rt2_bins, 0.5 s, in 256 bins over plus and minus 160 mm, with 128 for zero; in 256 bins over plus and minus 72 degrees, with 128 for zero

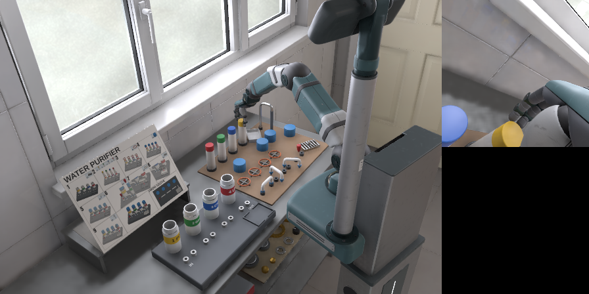R 776 -156 139, 0 0 -100, 97 -23 0, 46, tips 15 16 124, 21 77 126, 4 77 125. Base. Camera -541 889 1166, 67 -47 -57, -61 -79 -6

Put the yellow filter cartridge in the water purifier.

0 128 128 128 128 128 128 179 128 132 128 128 121 128 128 122 128 128 128 128
